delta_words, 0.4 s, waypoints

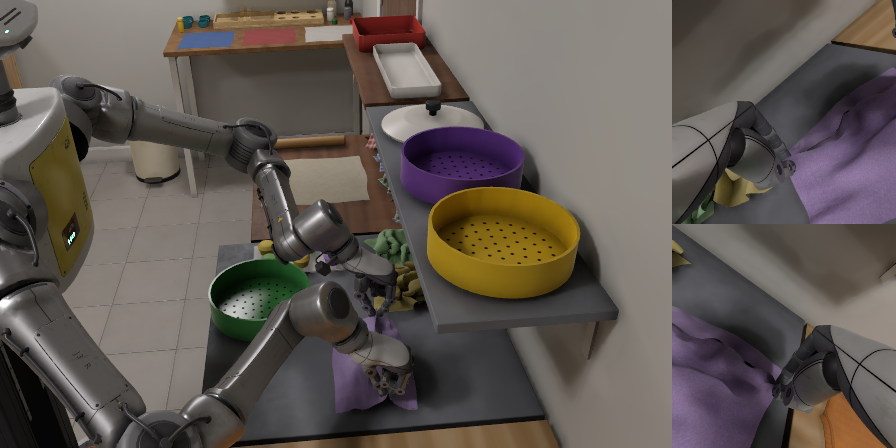R 68 871 819, 0 100 0, 100 0 1, 0, tips 17 43 133, 18 58 134, 7 48 67, -12 47 60. L 59 872 1038, 0 100 0, -100 0 0, 0, tips 17 -43 133, 18 -59 134, 7 -48 68, -11 -46 60. Base. Camera 919, -1 54 84, 100 3 0

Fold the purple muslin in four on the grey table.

R left 5 up 22 near 2 ccw 2 open 1t501511497i502489496m500500501r500500500 L left 8 up 22t500491497i501509497m500500500r500501501 B500500500
